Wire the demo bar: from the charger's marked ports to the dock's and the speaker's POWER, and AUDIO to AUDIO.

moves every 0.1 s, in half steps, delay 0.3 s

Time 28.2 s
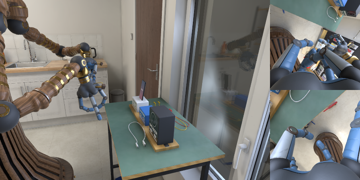C520 R450607473524597508410525465021t500480663i646500657m500520662r354500657e392567376 L429582539528575440594465501000t500468624i522500679m500494661r478500679e331543651

Lt500499498m500510494 B544455484
Lm500510493 B544455485
Lt500498499m500510493 B542457486
Lt500498500m500510493 B538461487
Lm500510493 B533467488
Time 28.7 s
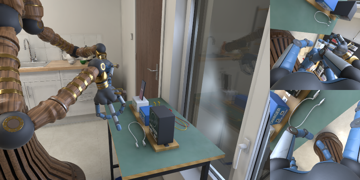C520 R478608450524597507408525470021t500480663i646500657m500520662r354500657e414567358 L462582518525575439594466495000t500468622i522500679m500499659r478500679e368543636

B526474491
B518482494
B509491497
Lt500498499m500510493
hold
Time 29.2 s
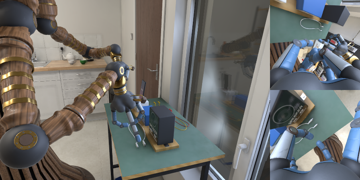C520 R500608432524597506406524474021t500480663i646500657m500520662r354500657e432567341 L486583500522576438594466491000t500467621i522500679m500500659r478500679e399543622

hold
hold
Lt500498501m500510493
hold
hold
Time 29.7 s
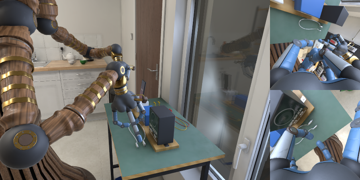C520 R500607431524597506407525475021t500480663i646500657m500520662r354500657e434567340 L487582500522575438593465491000t500467621i522500679m500501658r478500679e403543620

Lm500510492
Lt500499501
Lt500499500
R500496502 L494500505t500499499m500510493
R505490506 L487498513
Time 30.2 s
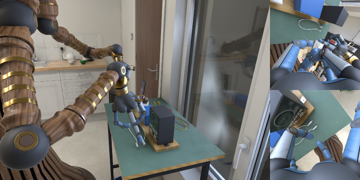C520 R501608431524597506406525475021t500480663i646500657m500520662r354500657e435567340 L487582499522575438593466491000t500467621i522500679m500501658r478500679e403543620

R507508509501500494500 L472496529t500498500m500510493
R509542513503500486500 L458496544498498502500t500498501
R495562508502500482500e453510488 L441494561497496506500
R478564496502498482500e443496473 L432496574495492510500t500498502
R473550492503498486500e463478463 L429498585493490513500
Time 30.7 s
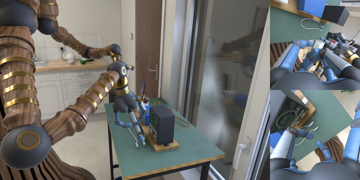C520 R503609433527596506407528475021t500480663i646500657m500520662r354500657e435567340 L483582504522575438594466492000t500468620i522500679m500502657r478500679e398543622

R483532493503500492500e491472469 L432504588491490515500
R494518497e505482484 L438506592491490515500t500499500
R500508498 L440510592491490517500
L440508592491490517500
L440508592491492515500m500510492
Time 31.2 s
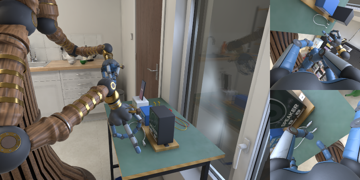C520 R500622432538592508411539475021t500480663i646500657m500520662r354500657e426564334 L465582525521573435597474502000t500467620i522500679m500502658r478500679e368540628

L443506585493494513500t500498501e417476493
L448504573497496510500t500498502e435476494
L463504554499498506500e455480496
L475502532
L487500517
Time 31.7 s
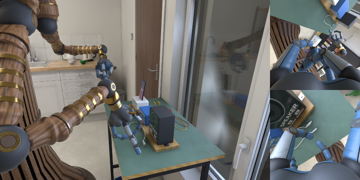C520 R500623432538592509411539475021t500480663i646500657m500520662r354500657e427563333 L450584549518570431598487512000t500467620i522500679m500503657r478500679e339535626

L494500505500500502500t500498500
Lt500499500
L498498498
Lt500498501
Lt500498502m500510493
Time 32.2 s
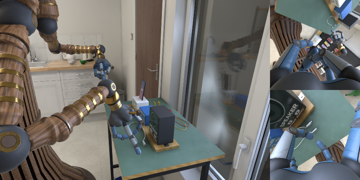C520 R500623432538592509411539475021t500480663i646500657m500520662r354500657e427564333 L445585555517570431598489513000t500467620i522500679m500503657r478500679e331533625

hold
R500498496 L500498498
hold
R498498498 L500498498
Lt500499501
Lt500499500
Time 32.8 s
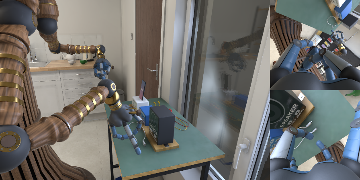C520 R500623432538592509411539475021t500480663i646500657m500520662r354500657e427563333 L445584555517570431599489513000t500467619i522500679m500503657r478500679e331533625

R500500500 Lm500510492
R504506500499500506500 Lt500498501m500510492
R510514501499498510500 Lt500498502m500510492
R516524503497498514500 L500500498t500498503
R516532505497500516500e535512527
R518534504498500518500e533514529
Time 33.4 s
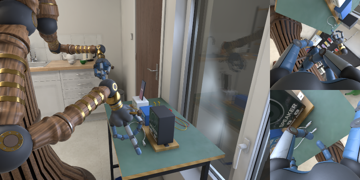C520 R500624432535593508410536475021t500480663i646500657m500520662r354500657e428563333 L445584555517570431599489513000t500468619i522500679m500504656r478500679e331533625

R516534505496500518500e535512529
R516532503495500516500e535508527 Lt500499501
R514530503497500512500e526508522
R508526501
R504522500500500502500 Lm500510492
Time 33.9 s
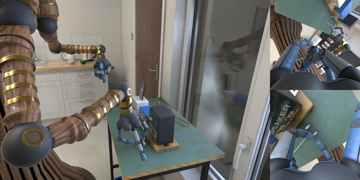C520 R505633434519598505406520473021t500480663i646500657m500520662r354500657e437566340 L445585555517570431599489513000t500468619i522500679m500504656r478500679e331533625

R500518498 Lt500498502
R500512498 Lt500498503
hold
R500504500
Rt500498501
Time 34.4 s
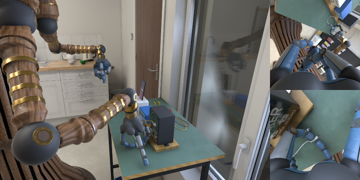C520 R507640434515599504405515473020t500481662i646500657m500520662r354500657e440567343 L445584555517570431599489513000t500468618i522500679m500505656r478500679e331533625

Rt500498502 Lt500498501
Rt500501502m500497501
Rt500503502m500496501 L498498498
Rt500503501m500495500
Rt500504501m500494500 Lt500498503
Rt500504501m500494500
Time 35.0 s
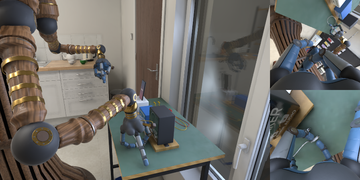C520 R507640434515599504405516473017t500483662i646500657m500519663r354500657e440567343 L445585555517570431599489513000t500467619i522500679m500505656r478500679e331533625

Rt500504501m500494500
Rt500504500m500494499
Rt500501499i499500501m500497497r501500501
Rt500502497i496500504m500495495r504500504 Lt500499501
Ri493500506r507500506
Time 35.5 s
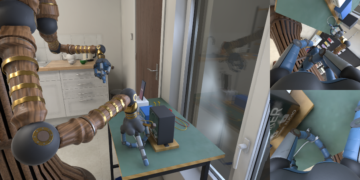C520 R507640434515599504405516473004t500489663i646500657m500512664r354500657e440567343 L445584555517570431599489513000t500467618i522500679m500504656r478500679e331533625

Rt500503498i491500507m500494496r509500507
Ri492500506r508500506 Lt500498502
Ri496500503r505500504 Lt500498503
Lt500498504
Ri499500501r504500503
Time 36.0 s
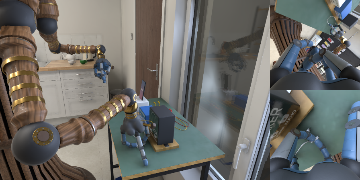C520 R507640434515599504405516473003t500489662i635500667m500511663r362500665e440567343 L445584555517570431599489513000t500468618i522500679m500505656r478500679e331533625

Rt500504498m500493495 L500500496t500499503m500504497
R498498496t500506496i498500501m500490493r506500504 L497510490t500499502
R498494496i497500502m500489492r507500505 L495520484t500500499m500504497
R498488498i496500502r507500505 L492532479494498501500m500504497
R496482500i495500503r508500505 L492536477492496499500
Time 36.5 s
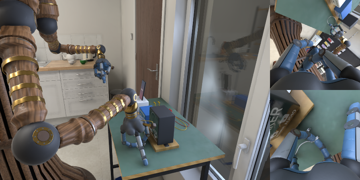C520 R507640434515599504405515473002t500489662i634500668m500511663r363500665e440567343 L445585555517570431599489513000t500467619i522500679m500503657r478500679e331533625

R494476505i494500503r505500503 L494524482m500504497
R491470511t500506496i493500504r504500502e507502505 L495510492498498500500t500499501m500504497
R486460527502500500500i493500504r504500502e511508515
R480454548504498500500i494500503r505500503e518510522 Lt500499503m500504497
R472456573510492497500r505500503e521514530 L500498500t500499503
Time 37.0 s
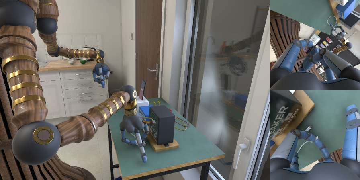C520 R506635435515599504405515473002t500490662i626500672m500511663r373500672e441566343 L444592550519567428598489515000t500467618i522500679m500504656r478500679e329539621

R464462594514486495500e517518535 Lt500499504
R457468602515478493500i497500501e517518537 Lt500499503
R455474602515472491500e521514534 Lt500500499m500504497
R451478603513470489500e526514540
R449478603509470489500i498500501e530514549
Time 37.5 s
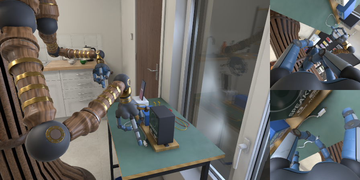C520 R499624454517598513408520467002t500490662i619500676m500511663r379500675e445570349 L444592550519567428598490516000t500467618i522500679m500503657r478500679e329539621

R447478601507470491500e535514557
R447478599507470493500e536514561 Lt500499501m500504497
R445478599510468495500e532514561 Lt500499502
R444478597512468497500e527512558 Lt500499503
R444476593518466498500e520510548
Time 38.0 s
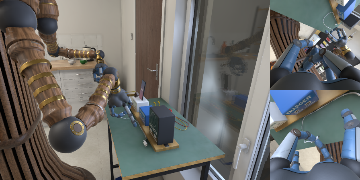C520 R485618482519594527423531445002t500490662i615500677m500511663r379500676e453574362 L444593550519567428598490516000t500467617i522500679m500504656r478500679e329539621

R442476592524464500500e511508535 Lt500499504
R442474592532462499500e502508522
R442474592536464499500e495508514 Lt500500499m500504497
R442472592536466497500e496510520 Lt500501499m500504497
R444470589532470493500e524492526
